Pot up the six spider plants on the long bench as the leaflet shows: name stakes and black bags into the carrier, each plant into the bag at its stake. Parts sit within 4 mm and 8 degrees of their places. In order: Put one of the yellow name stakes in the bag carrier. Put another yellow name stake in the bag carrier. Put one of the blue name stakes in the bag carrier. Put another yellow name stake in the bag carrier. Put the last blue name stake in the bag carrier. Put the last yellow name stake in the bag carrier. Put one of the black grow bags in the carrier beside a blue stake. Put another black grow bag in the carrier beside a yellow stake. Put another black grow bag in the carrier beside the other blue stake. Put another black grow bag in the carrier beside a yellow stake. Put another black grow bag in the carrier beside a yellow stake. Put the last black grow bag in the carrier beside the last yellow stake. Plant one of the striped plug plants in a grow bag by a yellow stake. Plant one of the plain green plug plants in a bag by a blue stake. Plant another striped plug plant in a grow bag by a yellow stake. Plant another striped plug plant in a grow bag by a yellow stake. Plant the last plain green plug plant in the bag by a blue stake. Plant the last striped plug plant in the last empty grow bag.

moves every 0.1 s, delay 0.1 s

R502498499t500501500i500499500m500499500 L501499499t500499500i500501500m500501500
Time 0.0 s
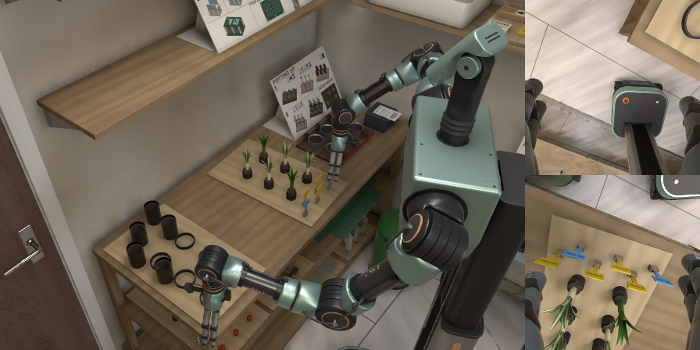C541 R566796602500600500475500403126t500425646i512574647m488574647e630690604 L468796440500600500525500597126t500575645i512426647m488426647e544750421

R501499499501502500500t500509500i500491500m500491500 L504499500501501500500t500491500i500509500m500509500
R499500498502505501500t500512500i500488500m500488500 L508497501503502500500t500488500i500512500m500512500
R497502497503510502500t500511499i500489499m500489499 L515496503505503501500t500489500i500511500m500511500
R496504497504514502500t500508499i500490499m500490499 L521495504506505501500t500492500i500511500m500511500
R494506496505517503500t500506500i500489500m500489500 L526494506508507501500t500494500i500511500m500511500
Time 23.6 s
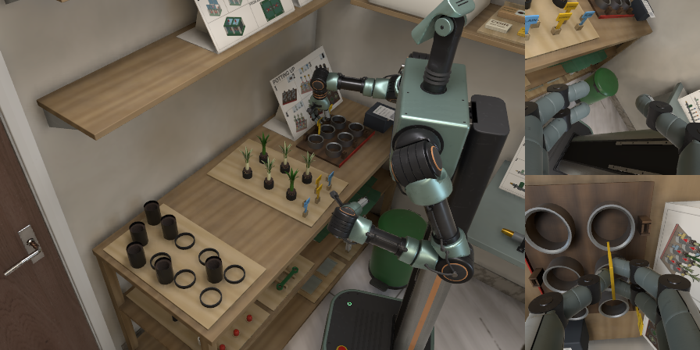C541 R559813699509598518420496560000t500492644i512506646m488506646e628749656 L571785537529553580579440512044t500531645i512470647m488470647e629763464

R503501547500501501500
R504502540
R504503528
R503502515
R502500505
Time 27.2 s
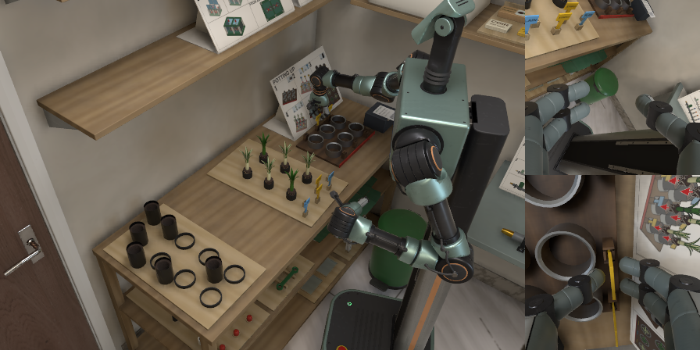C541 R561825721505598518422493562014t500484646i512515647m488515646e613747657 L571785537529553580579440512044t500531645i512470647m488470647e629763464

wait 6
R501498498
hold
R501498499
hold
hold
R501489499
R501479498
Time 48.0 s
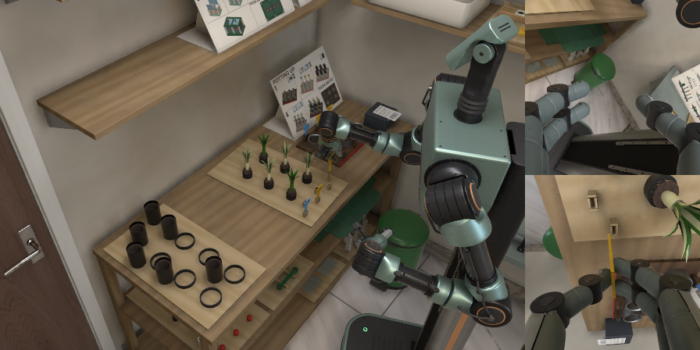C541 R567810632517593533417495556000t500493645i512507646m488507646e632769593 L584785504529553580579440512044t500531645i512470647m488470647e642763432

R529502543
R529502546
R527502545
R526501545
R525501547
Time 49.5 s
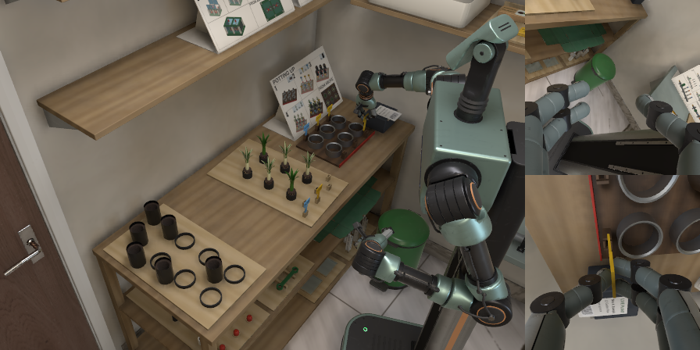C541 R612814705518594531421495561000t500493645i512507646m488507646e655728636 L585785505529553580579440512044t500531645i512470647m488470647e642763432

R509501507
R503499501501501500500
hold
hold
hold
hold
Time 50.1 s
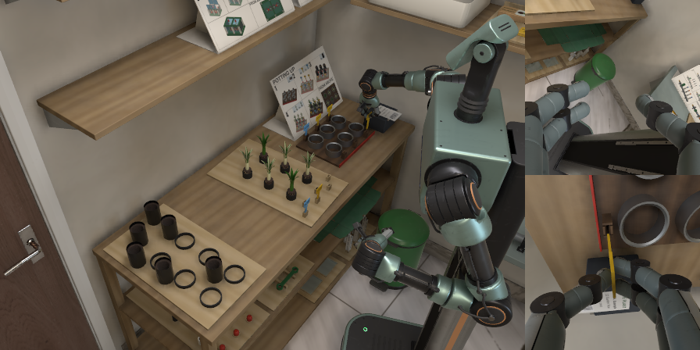C541 R616815709518593531421494561000t500493645i512507646m488507646e654728636 L585785505529553580579440512044t500531645i512470647m488470647e642763432

R499499498
R499498497
hold
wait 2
R501499500
R501500501499499501500
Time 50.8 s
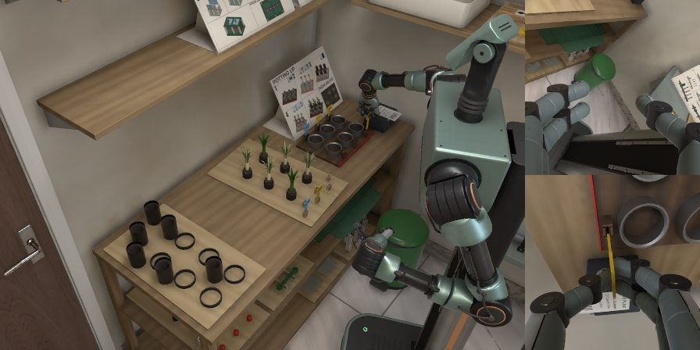C541 R615815708518593531421494561000t500493645i512507646m488507646e654728636 L585785505529553580579440512044t500531645i512470647m488470647e642763432

R501502500498499502500
R501504499
R501504499499500501500i500479488
R501504499
R501504499
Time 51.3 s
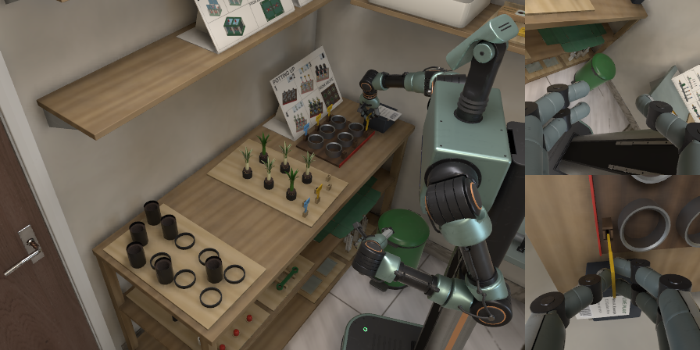C541 R616817709515594529421494561000t500493645i512507646m488507646e653729636 L585785505529553580579440512044t500531645i512470647m488470647e642763432

R500504499
R500504499
R501505499
R501504499
R500504499
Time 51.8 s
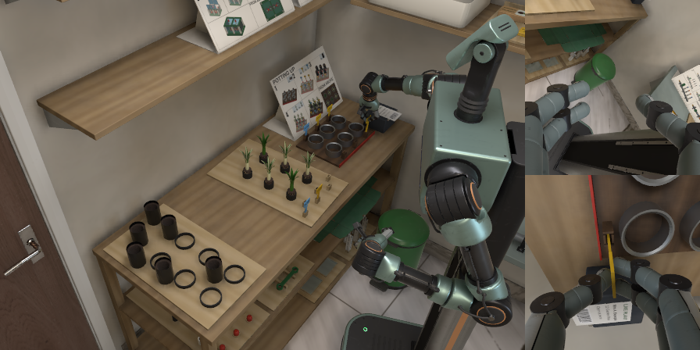C541 R616820709515595529421494561000t500493645i512506646m488507646e652732634 L584785505529553580579440512044t500531645i512470647m488470647e642763432

R500504499
R500504499
R500504499
R500504498
R501505498
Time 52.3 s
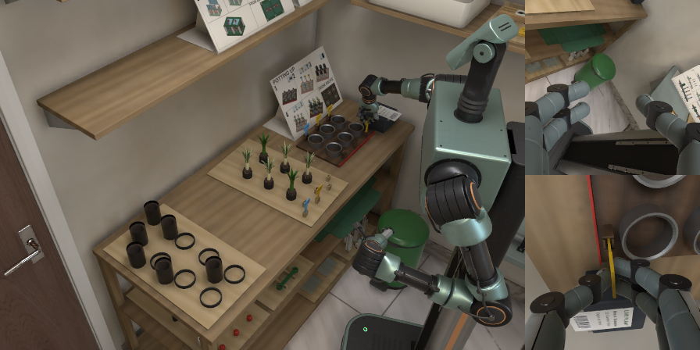C541 R616823709515594529421494561000t500493645i512506646m488507646e650735633 L585785505529553580579440512044t500531645i512470647m488470647e642763432

R501504499t500518490i500484492m500485493
R500501499t500506497i500494498m500495498
Rt500499500i500501500m500501500
Rt500498500i500502500m500502500
Rt500497500i500503500m500503500
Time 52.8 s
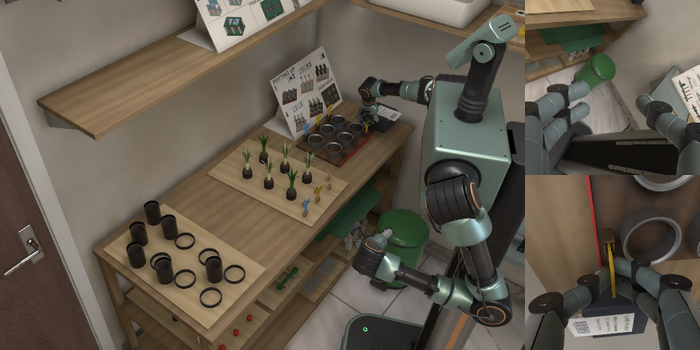C541 R615825709515594529421494561000t500491645i512508647m488509646e649737633 L584785505529553580579440512044t500531645i512470647m488470647e642763432

Rt500497500i500504500m500504500
Rt500494500i500506500m500506500
hold
hold
hold
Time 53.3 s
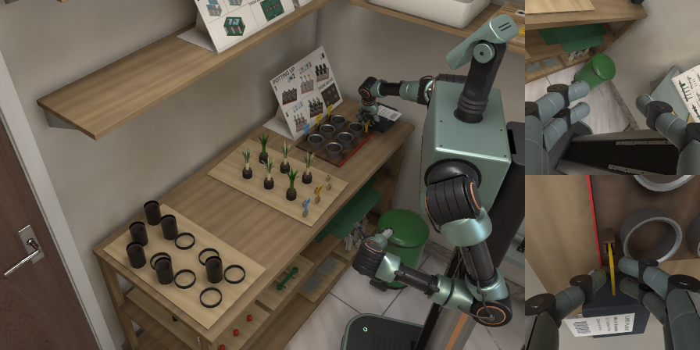C541 R616825709515594529421494561013t500485645i512514647m488515646e649737633 L585785505529553580579440512044t500531645i512470647m488470647e642763432

hold
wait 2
R501489499
R500479499
R498476497
R496478492t500497500i500502499m500502500
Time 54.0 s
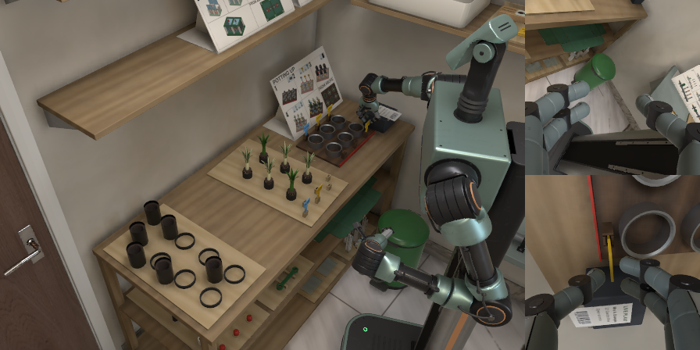C541 R615819709515594529421494561014t500484645i512515647m488516646e651733634 L584785505529553580579440512044t500531645i512470647m488470647e642763432

R490482483499500500500
R484488473498500500500i500502500
R477493463498500500500
R472497456497500500500
R470500452497499501500
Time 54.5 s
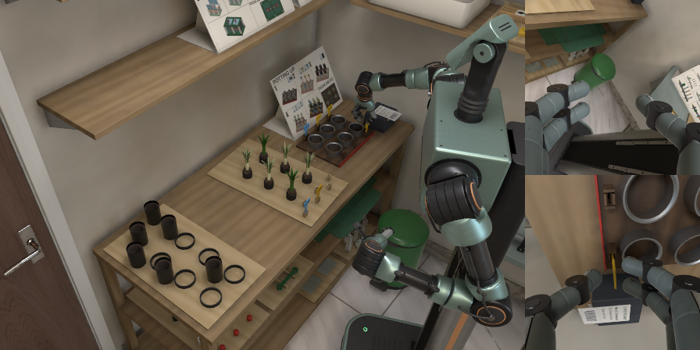C541 R607813695515595527421496561019t500481645i512517646m488517646e657725637 L585785505529553580579440512044t500531645i512470647m488470647e642763432

R471501453497499501500
R472502453497500500500
R473502454497500501500
R472502452496499501500
R473502452496499501500
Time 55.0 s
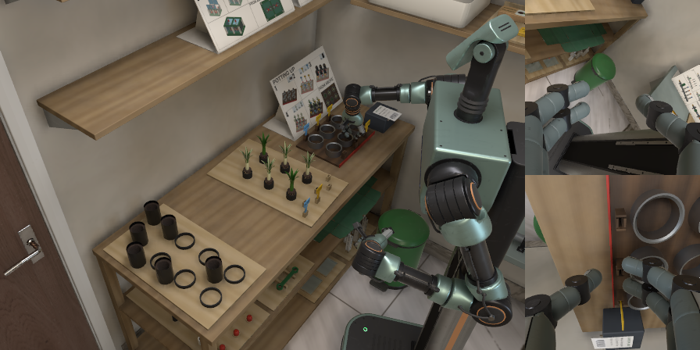C541 R590814669514597522420498560019t500481645i512517647m488517646e655736632 L585785505529553580579440512044t500531645i512470647m488470647e642763432

R473501452497500502500
R473501452497500503500
R474501452497499503500
R474501452497499503500
R473500451496499503500
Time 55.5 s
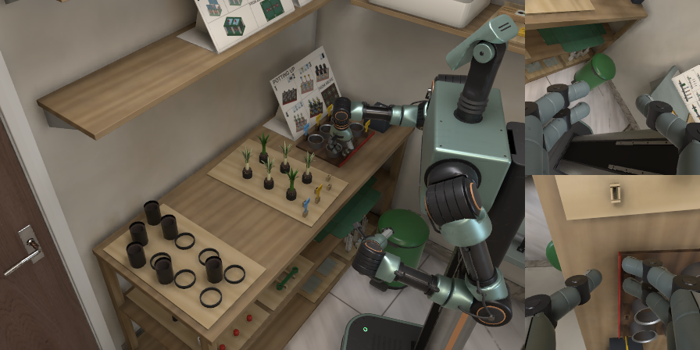C541 R575816643509598516419498559019t500481645i512517647m488517646e648753618 L584785505529553580579440512044t500531645i512470647m488470647e642763432

R474500453496499503500
R473500451497499503500
R474500452497500503500
R473501452497500504500
R473501453497499504500
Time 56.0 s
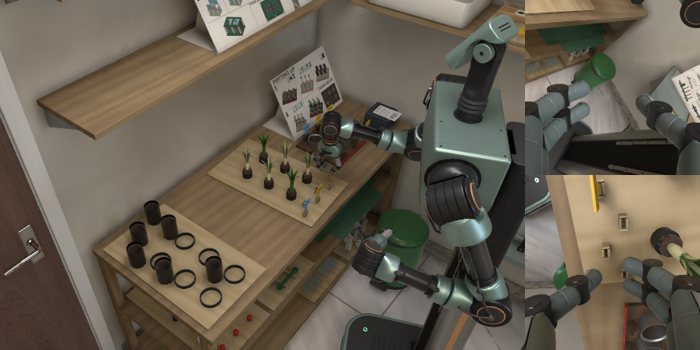C541 R560816617503599510419497559019t500481645i512517647m488517646e636768597 L584785505529553580579440512044t500531645i512470647m488470647e642763432

R473500452497499503500
R473500453497499503500
R473500456498499503500
R475501458498500502500
R481500468498500502500
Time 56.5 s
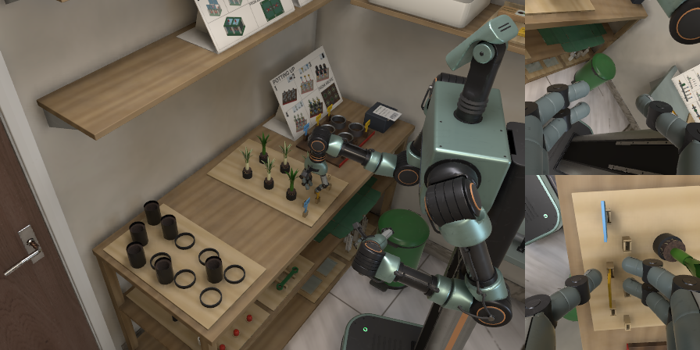C541 R544817591497600505418495557019t500481645i512517647m488517646e622773571 L584785504529553580579440512044t500531645i512470647m488470647e642763432

R488500479
R494499490
hold
hold
hold
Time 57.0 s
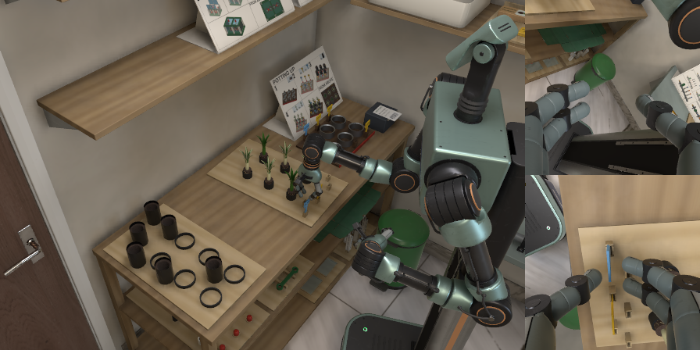C541 R539817583496600503418495557019t500481645i512517647m488517646e617772561 L584785504529553580579440512044t500531645i512470647m488470647e642763432

hold
hold
R502500500
R502500501
hold
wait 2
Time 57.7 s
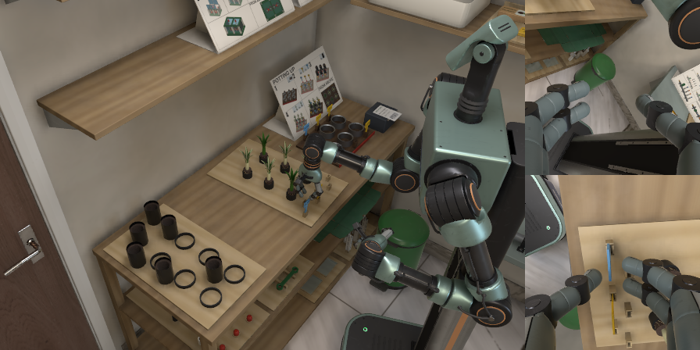C541 R539817584496600503418495557019t500481645i512517647m488517646e617772561 L584785504529553580579440512044t500531645i512470647m488470647e642763432

R502504499t500501500i500499500m500499500
R503509498500499500500t500506498i500495498m500495498
R503513498t500501500i500499500m500499500
R502514499t500506498i500495498m500495498
R501513500t500500501i500499501m500499501
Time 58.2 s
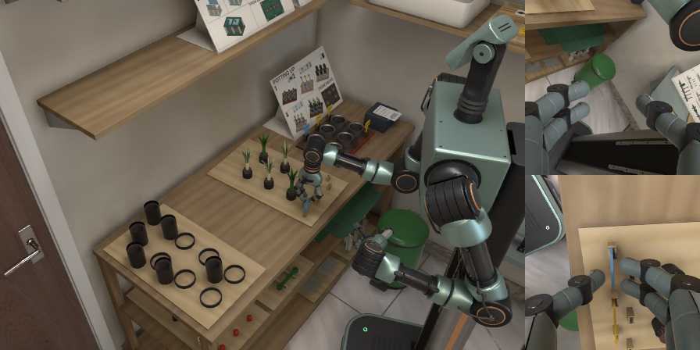C541 R540822583496600503418495557014t500484644i512515646m488515646e618772561 L584785504529553580579440512044t500531645i512470647m488470647e642763432

R501510500t500502501i500497501m500497501
R501505500t500501501i500498501
Rt500503501i500496501m500496501
Rt500504501i500495500m500495500
Rt500504501i500495500m500495500
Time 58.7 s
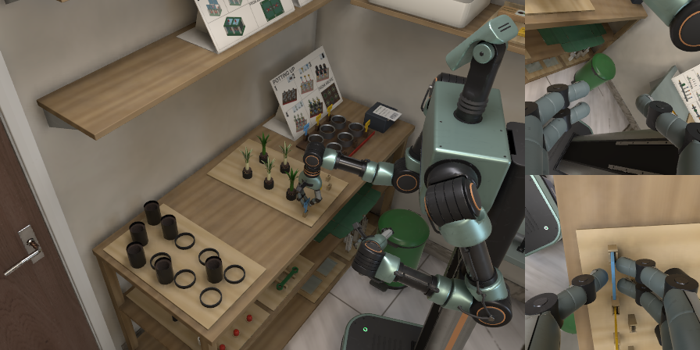C541 R540826583496600503418495557006t500488645i512511647m488511647e619772561 L584785504529553580579440512044t500531645i512470647m488470647e642763432

Rt500505500i500494500m500494500
Rt500503499i500498499m500498499
Rt500512493i500491495m500491495
Rt500522487i500484491m500484491
R501498500t500526484i500480489m500480489
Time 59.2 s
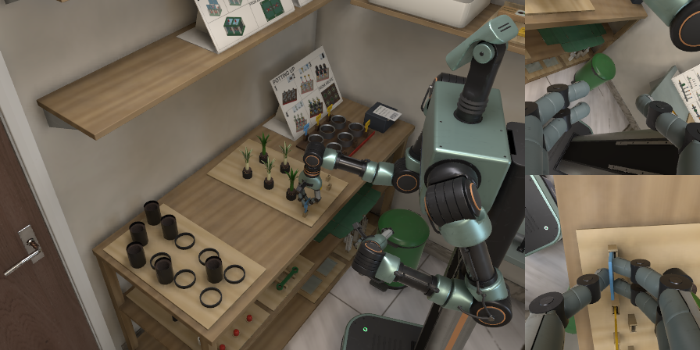C541 R540826583496600503418495557000t500491645i512507646m488507646e619772561 L584785504529553580579440512044t500531645i512470647m488470647e642763432

R501490500t500524485m500481490
R501481500
R501474500
R502471503
R503473509
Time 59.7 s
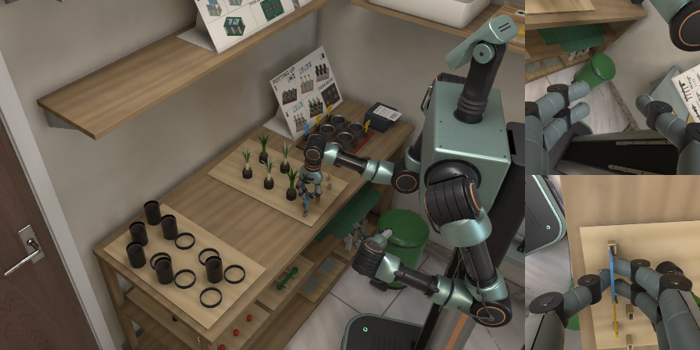C541 R540817583496600503418495557000t500493644i512506646m488506646e618772561 L584785504529553580579440512044t500531645i512470647m488470647e642763432

R506477517499499500500
R510481528
R515485537500499500500
R518490544500499500500
R521495549499499500500
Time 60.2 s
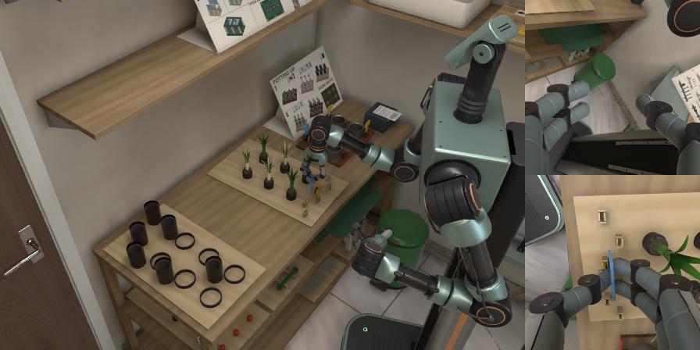C541 R545807598496600503417495556000t500493644i512506646m488506646e620772575 L584785504529553580579440511044t500531645i512470647m488470647e642763432

R522498548499499500500
R523499548
R524501547500499501500
R525502546
R526503545
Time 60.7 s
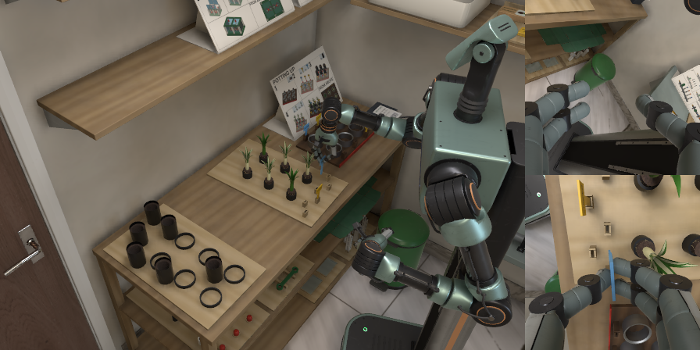C541 R557807625495600502416495554000t500493644i512506646m488506646e635763607 L584785505529553580579440512044t500531645i512470647m488470647e642763432

R527503545500501500500
R528503546500502500500
R527504544500502500500
R527504545500502500500
R527503544500502500500
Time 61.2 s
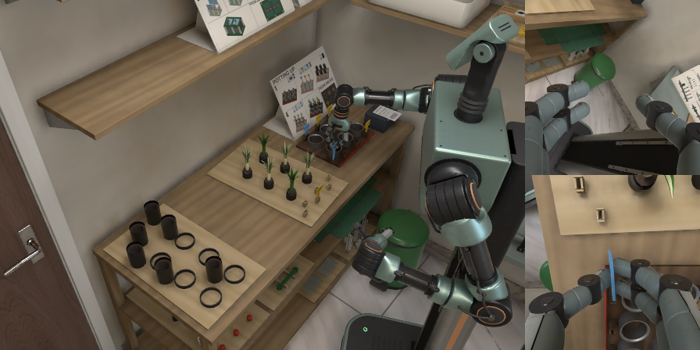C541 R572809650495600502417495556000t500493644i512506646m488506646e650743628 L585785505529553580579440512044t500531645i512470647m488470647e642763432

R529504545501502500500
R529504544501503500500
R530504542
R531504542500502500500
R530504538
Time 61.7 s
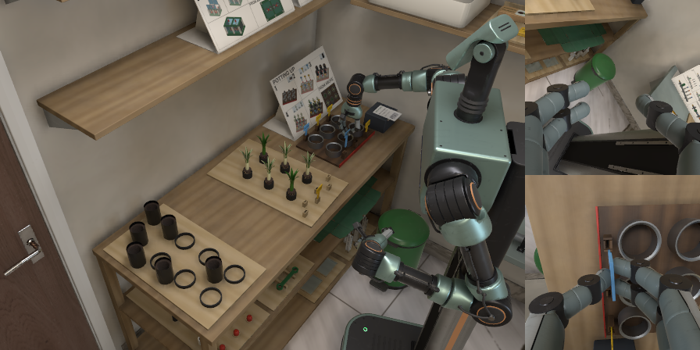C541 R588812675496600502420495560000t500493644i512506646m488506646e655727636 L585785505529553580579440512044t500531645i512470647m488470647e642763432

R530504534501501500500
R525504526501501500500t500523487i500480489m500480490
R517502516
R509500508
hold
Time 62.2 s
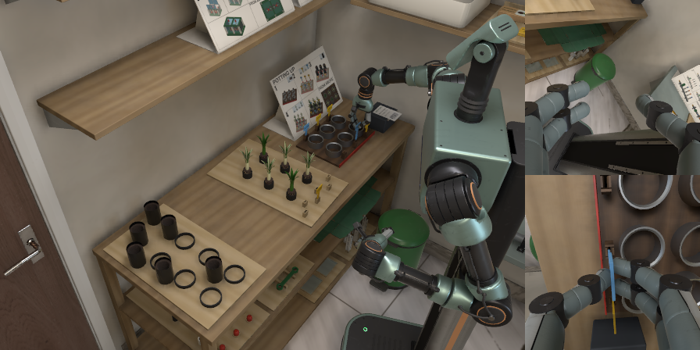C541 R601815690495600502421495561000t500492644i512506646m488506646e656724638 L585785505529553580579440512044t500531645i512470647m488470647e642763432

hold
hold
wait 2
R500499498
hold
hold
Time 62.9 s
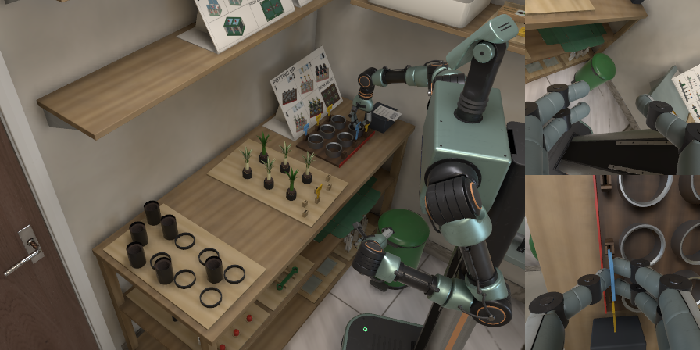C541 R601815690496600502421495561000t500492644i512506646m488506646e656724638 L585785505529553580579440512044t500531645i512470647m488470647e642763432

hold
R500500498
R500502499501501500500
R500503499502501501500
R500504499
R500504499
